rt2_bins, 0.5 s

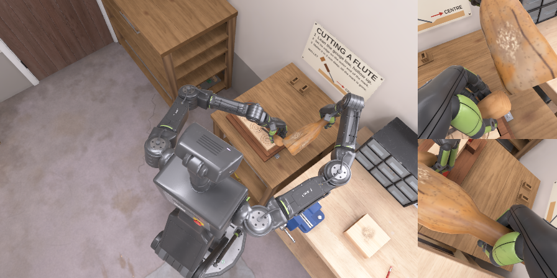R 621 -247 1062, -13 -35 -93, 38 85 -38, 0, tips 14 47 120, 21 46 124, 4 42 123, -12 47 122, -27 47 108. L 480 -97 984, -24 -37 -90, -91 41 7, 32, tips 8 -19 124, 19 -65 124, 4 -66 125, -13 -64 122, -27 -63 109. Base. Camera -173 -203 2278, 33 26 -91, 59 -81 -2

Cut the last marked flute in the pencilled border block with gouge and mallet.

0 118 98 148 125 141 147 255 128 128 128 128 128 128 128 128 128 128 128 128 128 128 128 127 127 128 128 128 128 209 129 128 128 128 128 128 128 128 128 128 128 128 128 128 128 128 128 128
